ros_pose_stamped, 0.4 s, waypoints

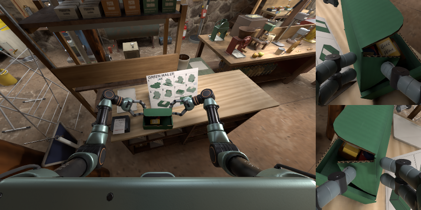R 540 -105 1014, -1 81 -59, 85 32 42, 30, tips 0 -25 145, 12 22 147, -12 23 147. L 537 106 1013, 0 -81 -59, -86 31 -42, 30, tips 0 25 145, 12 -23 146, -12 -23 146. Base. Head 0 53. Camera 129 0 1618, 60 0 -80, 0 -100 0
right_pose: {position: {x: 0.5402, y: -0.1051, z: 1.0137}, orientation: {x: -0.431, y: -0.780, z: -0.395, w: 0.224}}
right_gripper: {position: 0.0299}
right_thumb: {thumb_x: 0.0000, thumb_y: -0.0246, thumb_z: 0.1454}
right_index: {index_x: 0.0115, index_y: 0.0224, index_z: 0.1468}
right_middle: {middle_x: -0.0115, middle_y: 0.0226, middle_z: 0.1466}
left_pose: {position: {x: 0.5369, y: 0.1062, z: 1.0125}, orientation: {x: 0.439, y: -0.777, z: 0.393, w: 0.222}}
left_gripper: {position: 0.0303}
left_thumb: {thumb_x: 0.0000, thumb_y: 0.0248, thumb_z: 0.1449}
left_index: {index_x: 0.0115, index_y: -0.0227, index_z: 0.1463}
left_middle: {middle_x: -0.0115, middle_y: -0.0226, middle_z: 0.1461}
base: {forward: 0.0000, left: 0.0000, turn_left: 0.000}
head: {pan: 0.000, tilt: 0.926}

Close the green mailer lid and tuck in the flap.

right_pose: {position: {x: 0.5367, y: -0.0822, z: 1.0121}, orientation: {x: -0.432, y: -0.779, z: -0.395, w: 0.224}}
right_gripper: {position: 0.0307}
right_thumb: {thumb_x: 0.0000, thumb_y: -0.0254, thumb_z: 0.1455}
right_index: {index_x: 0.0115, index_y: 0.0232, index_z: 0.1470}
right_middle: {middle_x: -0.0115, middle_y: 0.0234, middle_z: 0.1468}
left_pose: {position: {x: 0.5330, y: 0.0826, z: 1.0105}, orientation: {x: 0.440, y: -0.776, z: 0.393, w: 0.222}}
left_gripper: {position: 0.0305}
left_thumb: {thumb_x: 0.0000, thumb_y: 0.0248, thumb_z: 0.1459}
left_index: {index_x: 0.0115, index_y: -0.0233, index_z: 0.1463}
left_middle: {middle_x: -0.0115, middle_y: -0.0231, middle_z: 0.1462}
base: {forward: 0.0001, left: -0.0001, turn_left: 0.000}
